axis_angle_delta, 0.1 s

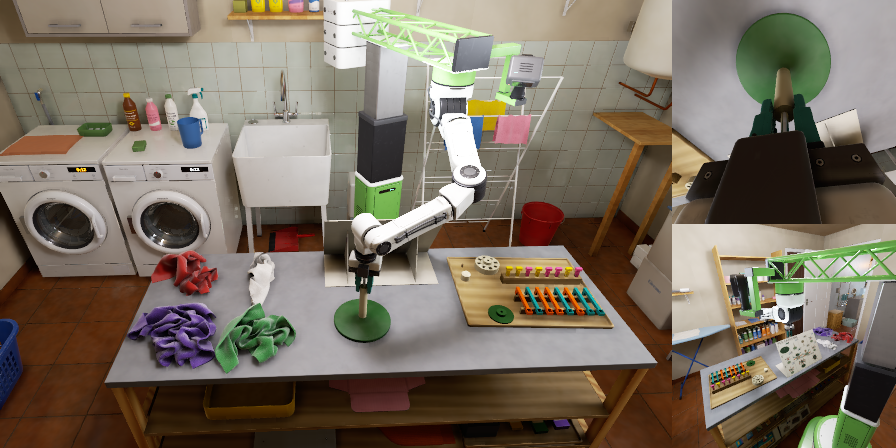R 610 -475 152, 0 0 -100, -64 -77 0, 25. Base. Camera 1477 -1005 1074, -74 37 -56, 44 90 0

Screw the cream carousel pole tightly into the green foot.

position: 0.0 0.0 0.0; rotation: 0.00 0.00 -1.00 28.0; gripper: 1.9
